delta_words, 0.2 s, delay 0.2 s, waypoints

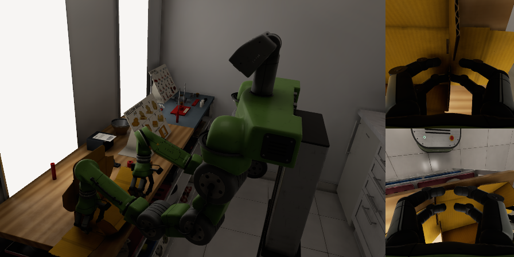R -153 774 1010, 1 96 -28, -34 -26 -90, 14, tips 18 -15 131, 18 15 131, -18 15 131, -18 -15 130. L -327 821 865, -2 100 1, -33 0 -94, 30, tips 18 23 131, 18 -23 131, -18 -7 134, -18 7 134. Base. Camera 848, 3 40 92, 100 -8 0

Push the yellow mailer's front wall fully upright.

R left 44 down 1 away 15 tipnear 1 tipright 3 open 1t500499500i500500500m500500500r500499501 L right 1 down 6 near 1 ccw 1 tipright 1 open 1t500500500i500500500m500509497r500490496 B500500500
